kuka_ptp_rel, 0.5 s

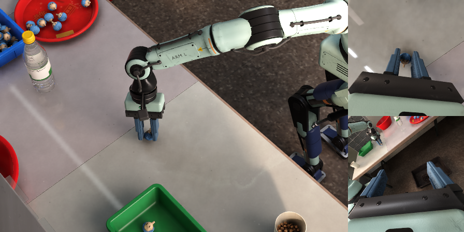R joints -1 11 -11 111 55 67 74, 348 -86 251, 12 90 -41, 91 -27 -32, 94. L joints 79 46 38 56 -53 68 -90, 141 735 29, -26 18 -95, 75 66 -8, 28. Torso joints 278. Camera -554 1200 1333, 44 -35 -83, -66 -75 -3

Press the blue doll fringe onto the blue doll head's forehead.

R: PTP_REL {A1 0.07, A2 0.01, A3 -0.04, A4 -0.02, A5 0.00, A6 0.10, A7 -0.06}
L: PTP_REL {A1 0.17, A2 -1.00, A3 0.20, A4 0.11, A5 0.51, A6 0.72, A7 -0.40}
L: GRIP(26.5)
